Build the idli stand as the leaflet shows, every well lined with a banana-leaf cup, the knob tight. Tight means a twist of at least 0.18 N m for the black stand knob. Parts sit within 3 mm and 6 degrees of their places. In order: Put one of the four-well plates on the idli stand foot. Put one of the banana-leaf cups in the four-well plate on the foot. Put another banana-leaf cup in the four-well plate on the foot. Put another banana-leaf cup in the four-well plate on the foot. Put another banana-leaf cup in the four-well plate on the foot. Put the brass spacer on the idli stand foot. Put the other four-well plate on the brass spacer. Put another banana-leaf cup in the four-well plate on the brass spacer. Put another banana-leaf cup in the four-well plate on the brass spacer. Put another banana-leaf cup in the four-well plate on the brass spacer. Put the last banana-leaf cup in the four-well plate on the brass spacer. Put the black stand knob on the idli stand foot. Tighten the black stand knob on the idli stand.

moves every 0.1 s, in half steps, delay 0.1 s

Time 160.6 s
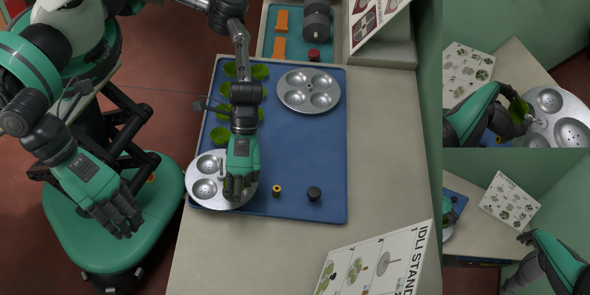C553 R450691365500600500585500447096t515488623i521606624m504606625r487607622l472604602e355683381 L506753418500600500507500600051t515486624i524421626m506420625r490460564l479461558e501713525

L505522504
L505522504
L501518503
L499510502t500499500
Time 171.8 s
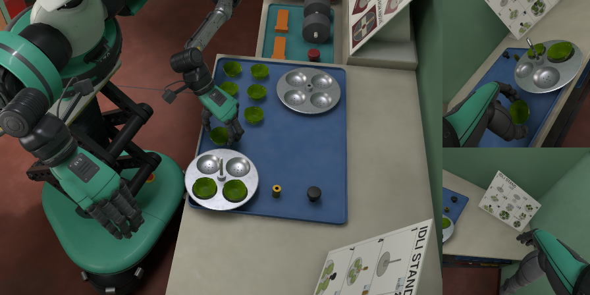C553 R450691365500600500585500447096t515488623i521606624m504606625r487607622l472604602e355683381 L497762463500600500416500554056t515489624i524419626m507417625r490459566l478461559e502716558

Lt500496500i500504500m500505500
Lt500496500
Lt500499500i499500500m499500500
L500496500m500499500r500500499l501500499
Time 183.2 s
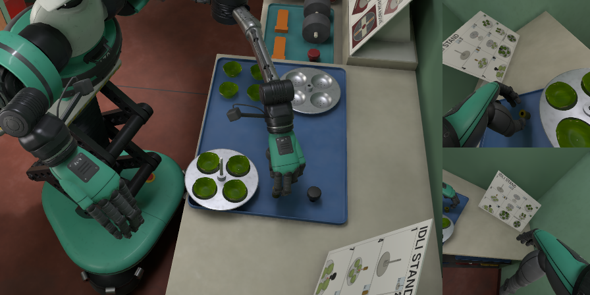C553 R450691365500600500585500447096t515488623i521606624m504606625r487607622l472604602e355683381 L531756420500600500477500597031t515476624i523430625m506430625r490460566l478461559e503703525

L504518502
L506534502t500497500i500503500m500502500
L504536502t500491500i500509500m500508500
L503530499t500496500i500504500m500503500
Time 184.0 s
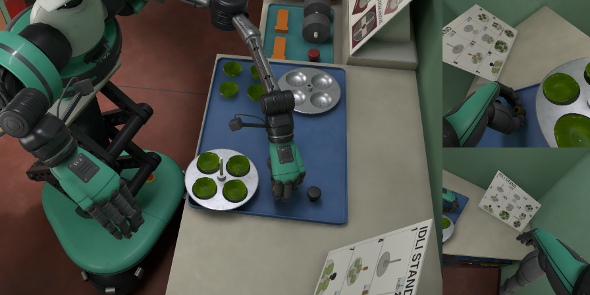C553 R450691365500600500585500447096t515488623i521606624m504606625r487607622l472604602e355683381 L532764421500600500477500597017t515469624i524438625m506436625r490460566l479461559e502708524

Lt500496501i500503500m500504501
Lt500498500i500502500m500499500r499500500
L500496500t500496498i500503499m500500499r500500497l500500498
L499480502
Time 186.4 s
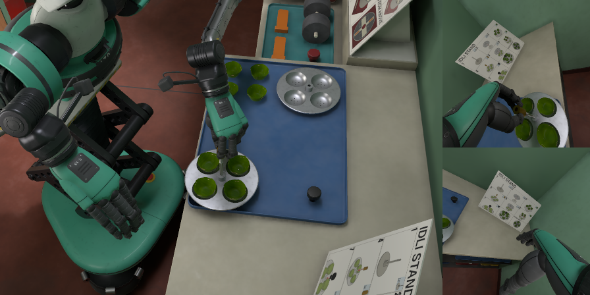C553 R450691365500600500585500447096t515488623i521606624m504606625r487607622l472604602e355683381 L498733428499600499455500590011t515467624i525441626m506440625r490457557l479458551e505687534

L501504503t502488497i498508497m500504498
Lt502489497
Lt502491498i498507498m500503499
hold
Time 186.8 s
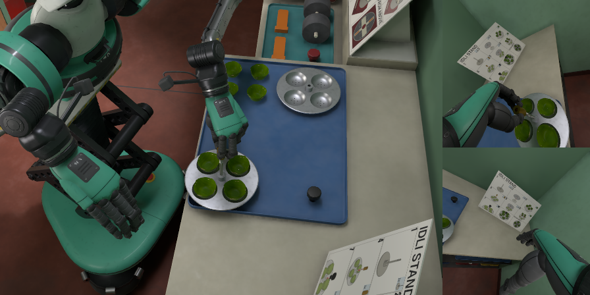C553 R450691365500600500585500447096t515488623i521606624m504606625r487607622l472604602e355684381 L498734428499600496455503589011t515467624i524441626m506441625r490457556l478458551e505688535

Li499506498m501502499
L501500498t501492498
L503502499t501493498i499506498m500501499r500500501l501501501
L500504500t501494498i499505498m500501500
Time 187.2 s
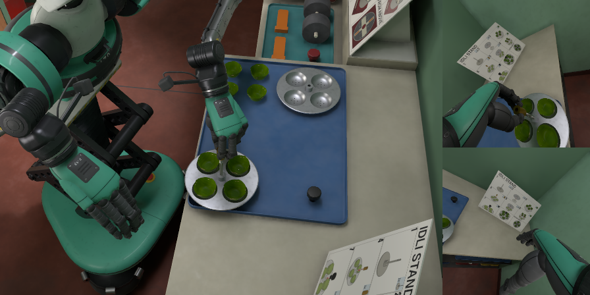C553 R450691365500600500585500447096t515488623i521606624m504606625r487607622l472604602e355683381 L498734428499600496455503589011t516467625i524441626m507441625r490457556l478458551e505688535

L500506500r500501502l501501502
L500510500
L500510500t501492498i498506498m500502499
L499506502t501490497m500503498r500499499l500500499
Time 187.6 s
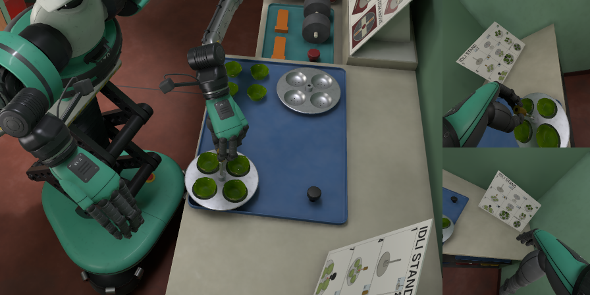C553 R450691365500600500585500447096t515488623i521606624m504606625r487607622l472604602e355683381 L498736427499600496455503589012t516467624i524441626m506440625r490458558l479459553e505689535

Li498507498m500503499l500499499
Lt501489497r499499498l500499499
Lm500503499l500499499
L500502500
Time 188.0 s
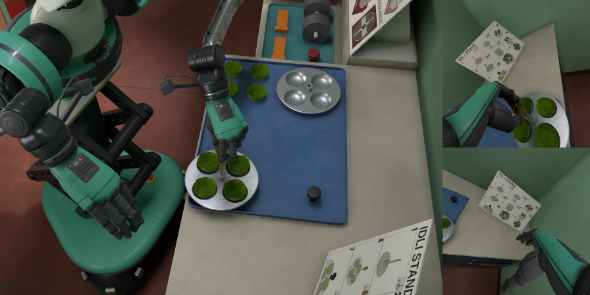C553 R450691365500600500585500447096t515488623i521606624m504606625r487607622l472604602e355683381 L498736428499600496455503589011t515467624i524441626m506440625r490457557l478459552e505689535

L500518500
L500538500t502490498
L500550500t502491498
L500554500e501518498
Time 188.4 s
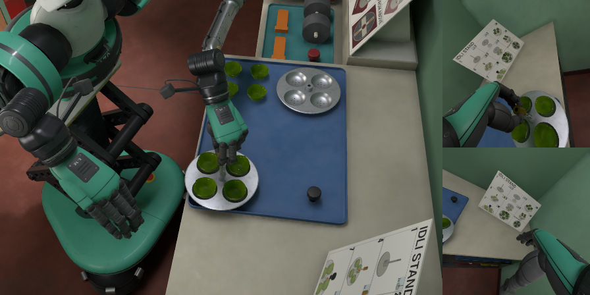C553 R450691365500600500585500447096t515488623i521606624m504606625r487607622l472604602e355683381 L498742428499600496455503589011t516467625i524441626m506441625r489457556l478458551e505693535

L500544500t501492497i499506498m500502499
L500530500t500494499i499504499m500501500
L500516500t500498500i500501500
L500506500t500501500i500499500m500499500
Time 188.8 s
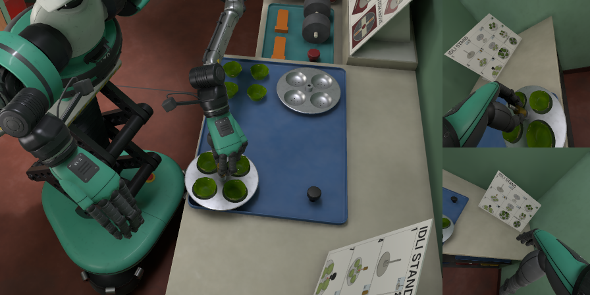C553 R450691365500600500585500447096t515488623i521606624m504606625r487607622l472604602e355683381 L498751428499600496456503590012t516468625i524441626m506440625r489457556l478458551e505696535

Lt500501500i500499500m500498500
L500500500t500502500i500498500m500498500
Lt500502500i500497500m500497500
Lt500505500i500493500m500494500r500501502l500501501
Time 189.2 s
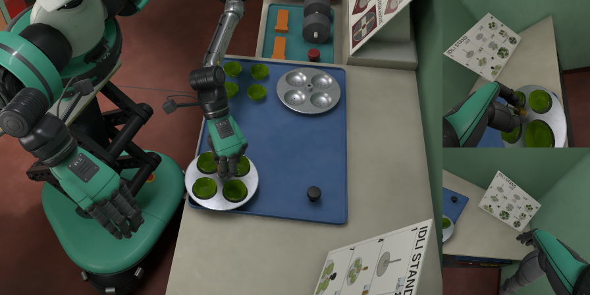C553 R450691365500600500585500447096t515488623i521606624m504606625r487607622l472604602e355683381 L498751427499600496455503589017t515470625i524438626m506438625r489457556l478458551e505696535

Lt500507499i500492499m500492500l500502504
Lt500505499r500502506l501502505
Lr500500504l500500503
Lr500500503l500500503
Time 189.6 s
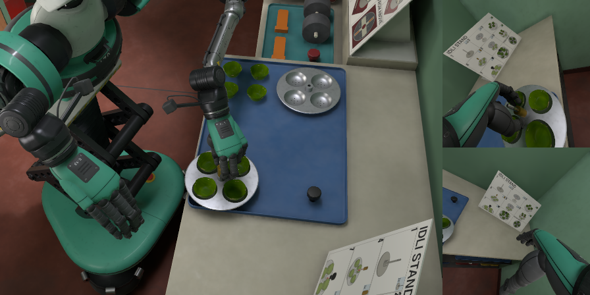C553 R450691365500600500585500447096t515488623i521606624m504606625r487607622l472604602e355683381 L498751427499600496456503589031t515476624i524430625m506430625r490459562l478460556e505696535

L500488500r500500502
L502472501t500501500i500499500m500499500r500500502
L518466510500496500500r500500502l501500501
L540472523500492500500t500501500m500499500r500500502l501500501
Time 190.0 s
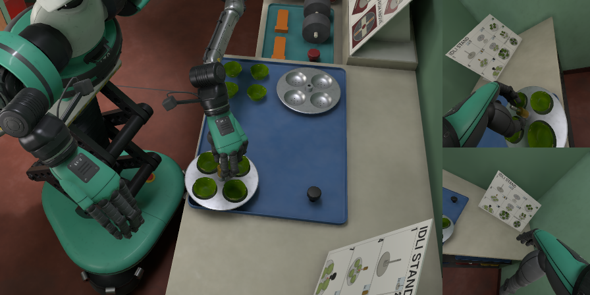C553 R450691365500600500585500447096t515488623i521606624m504606625r487607622l472604602e355684381 L499747428499600496455503589032t515477624i524430625m506430625r490459564l478460558e505695535

L563484535500488500500
L582492543500486500500r500501501e503494540
L589496546502486501500l500501501e501494544
L591498547502486501500r500501501e500498541
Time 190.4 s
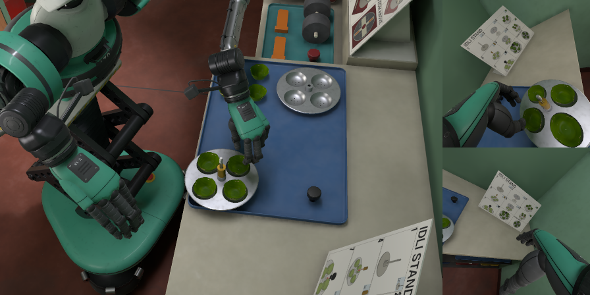C553 R450691365500600500585500447096t515488623i521606624m504606625r487607622l472604602e355684381 L516744437500600497446503584033t515477624i524429625m507429625r490460566l478460559e506693545

L590498550502484501500
L590498555501484498500
L583498561501484498500
L578500567502484501500l501500500
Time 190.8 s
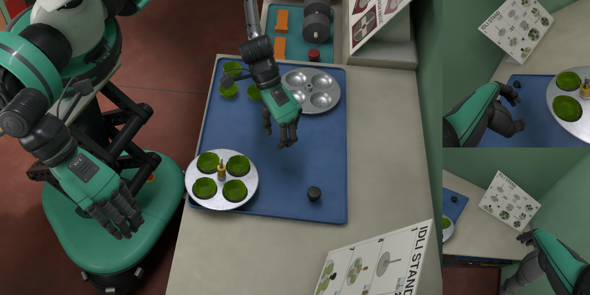C553 R450691365500600500585500447096t515488623i521606624m504606625r487607622l472604602e355684381 L535744449500600497437502577033t515477624i524429625m507429625r490460566l478461560e506694553

L570500577502486501500e493498549
L560500584500486500500e490494556
L550498588501484498500
L541498593502484501500
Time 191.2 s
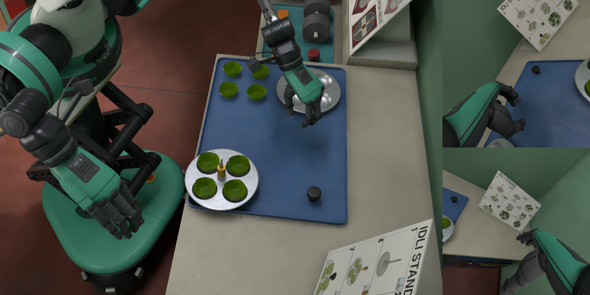C553 R450691365500600500585500447096t515488623i521606624m504606625r487607622l472604602e355684381 L548745465500600498429501571033t515477624i524429625m507429625r490460566l479461560e504694562

L534498596502486501500
L528500600502486501500
L525502601502484501500e469498565
L526506600502484501500
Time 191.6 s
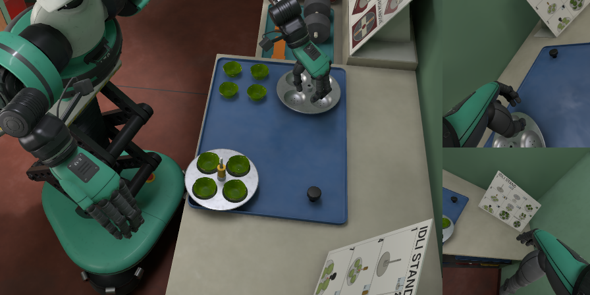C553 R450691365500600500585500447096t515488623i521606624m504606625r487607622l472604602e355684381 L555744486500600499422501562033t515477624i524429625m507429625r490460566l479461560e499695577

L523518590502486501500
L518536577502488501500
L513542553500492500500
L508544527
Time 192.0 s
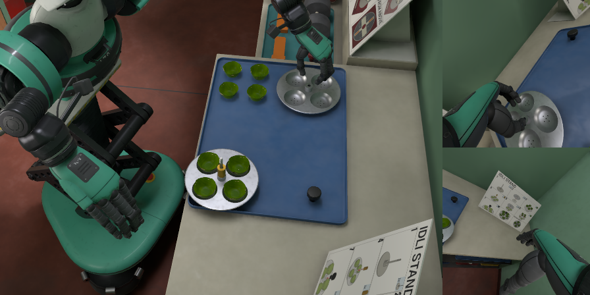C553 R450691365500600500585500447096t515488623i521606624m504606625r487607622l472604602e355683381 L559751505500600499416500554033t515477624i524429625m507429625r490460566l479461560e492697589

L502530510
L501512503
hold
hold
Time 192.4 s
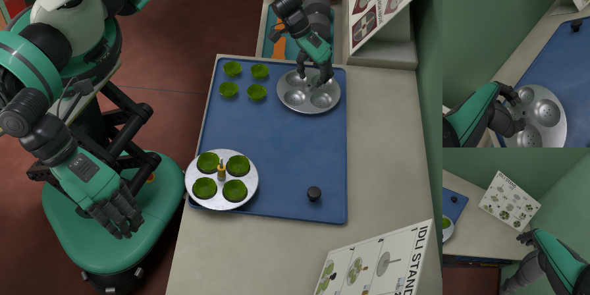C553 R450691365500600500585500447096t515488623i521606624m504606625r487607622l472604602e355683381 L560755507500600499415500553033t515477624i524429625m507429625r490460566l479461560e491698590

L496512498
L494526498t500498500i500502500m500503500
L496530498t500492500i500508500m500509500
L500524500t500489500i500511500m500511500
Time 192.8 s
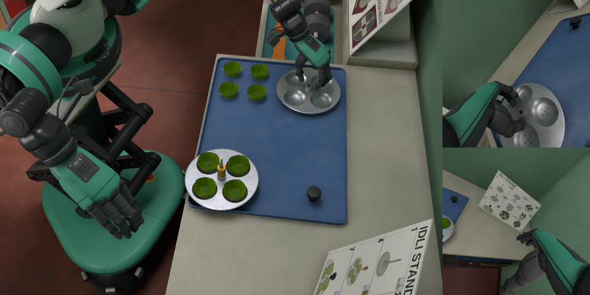C553 R450691365500600500585500447096t515488623i521606624m504606625r487607622l472604602e355683381 L559760506500600500415500553027t515475624i524432625m507433626r490460566l479461560e491699590

L500516500t500496499i499502500m500502499r500500499
Lt500501500i499501500m500501500r501500500
Lt500500499i500501500m500502500
Lt500493499i500506499m500506499r500500498l500500499
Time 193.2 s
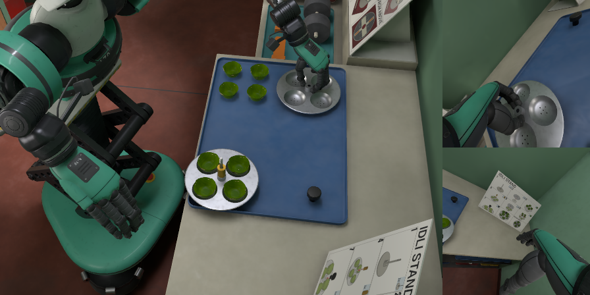C553 R450691365500600500585500447096t515488623i521606624m504606625r487607622l472604602e355683381 L559762507500600500415500553019t515471624i523436625m507437625r490460566l479461560e492700589

Lt501487497i499507498m499508497r500500497l500500497
Lt501491498i499504499m499505498l501500497
L500498500t501489497i499505499m500506498r500500497
L500484500t501489497r500500497l501499497
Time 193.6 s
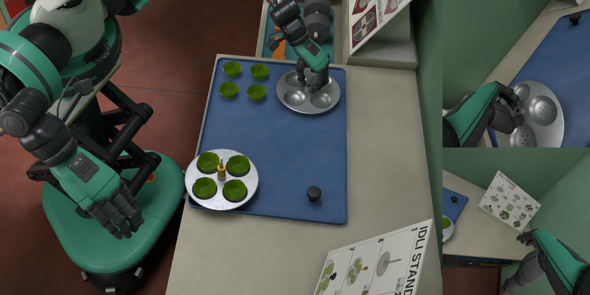C553 R450691365500600500585500447096t515488623i521606624m504606625r487607622l472604602e355683381 L559762506500600500416500553014t515468624i524439625m506439625r491460563l479461557e492700589

L500466500t501488497i499507498m500507498
L499444502r500500497l500500498
L500428500m499507497r499500497l500500498e499476502
L497416497502502501500t501487496l500500498
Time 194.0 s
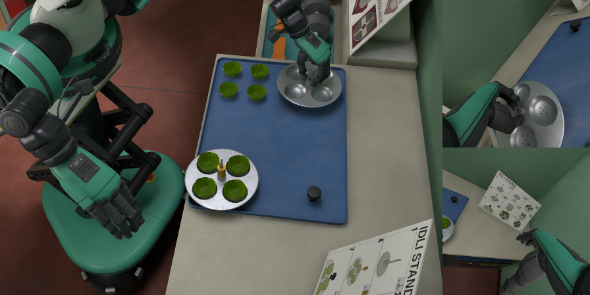C553 R450691365500600500585500447096t515488623i521606624m504606625r487607622l472604602e355683381 L559753506500600499415500553013t515468624i524440625m506440626r491460560l479461554e491698590

L491410490502508501500t501486496r500499498l500499498
L481416473500516500500
L472430458500522500500t501487496l500499499
L462452441500524500500r499499499l500499499
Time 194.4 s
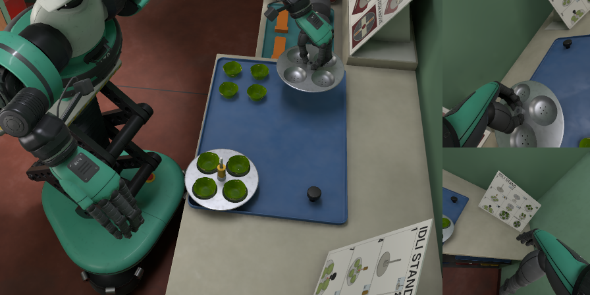C553 R450691365500600500585500447096t515488623i521606624m504606625r487607622l472604602e355683381 L557735502500600500420500560013t515468624i524440625m505440625r491459557l479460552e492693589

L454472429500524500500t500488496
L450488423500524500500r500499499e522486464
L451494421499524502500i499506498m501506498r500498499l500499500
L451498421499524502500t501489497
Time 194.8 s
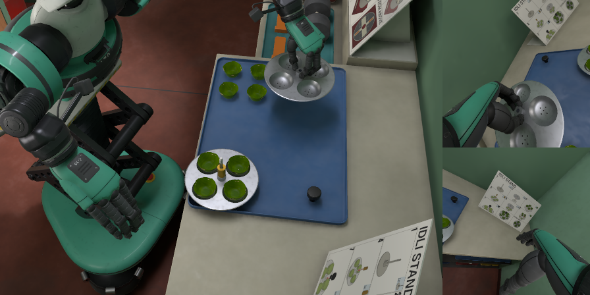C553 R450691365500600500585500447096t515488623i521606624m504606625r487607622l472604602e355683381 L547730487500600500432500574013t515468624i524440625m506440625r490458556l478459551e496691583

L450500423498524499500
L450500423498524499500
L450498423499524502500e520492448
L451498421499524502500i499505498m499505497e518492447
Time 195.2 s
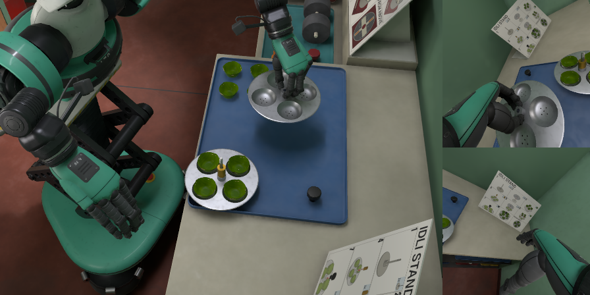C553 R450691365500600500585500447096t515488623i521606624m504606625r487607622l472604602e355683381 L536730469499600500447500585013t515468624i524440625m507440626r490457556l478458551e501690573

L452498424498524499500t500489497e516492442
L454500429500522500500
L459498437498518499500t501488496i498506498
L468500452498514499500t501487496i498507498m500507498
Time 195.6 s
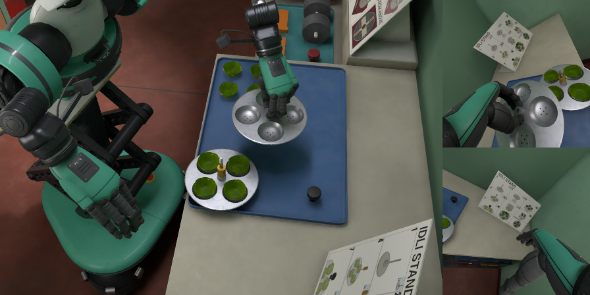C553 R450691365500600500585500447096t515488623i521606624m504606625r487607622l472604602e355683381 L526730453499600500462499593013t515468624i524440625m506440625r490457556l478458551e504688560

L478498465498510499500t502486496
L488498482499506502500m500507497
hold
hold
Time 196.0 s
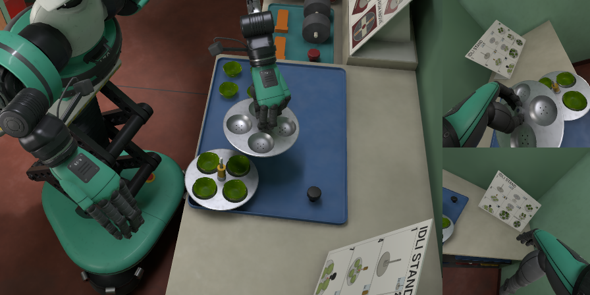C553 R450691365500600500585500447096t515488623i521606624m504606625r487607622l472604602e355683381 L522730447498600500469500595013t515468624i523439625m506440625r490457556l478458551e505689554

Lt500488496
L496500498
L482500486
L465500475499500497500
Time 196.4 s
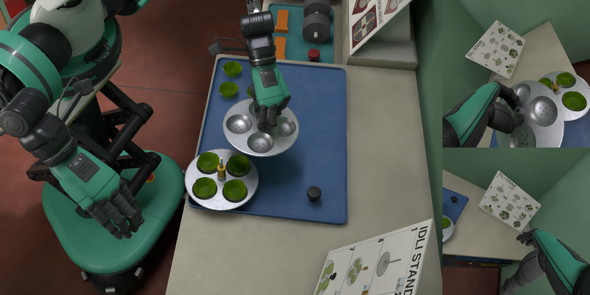C553 R450691365500600500585500447096t515488623i521606624m504606625r487607622l472604602e355683381 L521730446498600499468500595013t515468624i523440625m506440625r490457556l478458551e505689554

L450500464
L440500456e501488461
L438500452e499482456
L438500452499500497500
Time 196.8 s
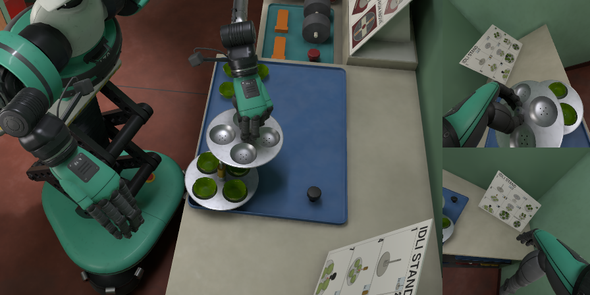C553 R450691365500600500585500447096t515488623i521606624m504606625r487607622l472604602e355683381 L510730438499600499468501595013t515468624i523440625m506440625r490457556l478458551e506688547

L442504456
L452512465
L472518480t501487496i499506498m500506498
L489522491
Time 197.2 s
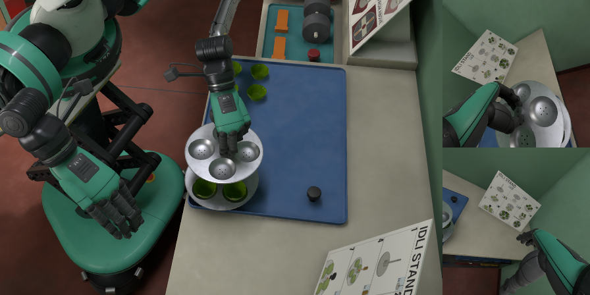C553 R450691365500600500585500447096t515488623i521606624m504606625r487607622l472604602e355683381 L498733428501600499469502595013t515468624i523440625m506440625r490457556l478458551e505686537

L496514498
hold
hold
Lt501488496
L502500501500498500500
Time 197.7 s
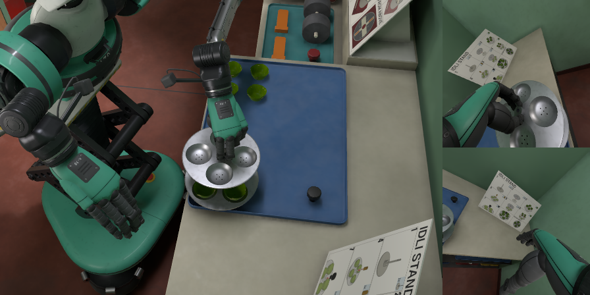C553 R450691365500600500585500447096t515488623i521606624m504606625r487607622l472604602e355683381 L498735428501600498469502595013t515468624i524440625m506440626r490457556l478458551e505687536

L503504499500496500500m500506497
L501506498500494500500
L501506498500494500500
L500506500t501487496i499507498
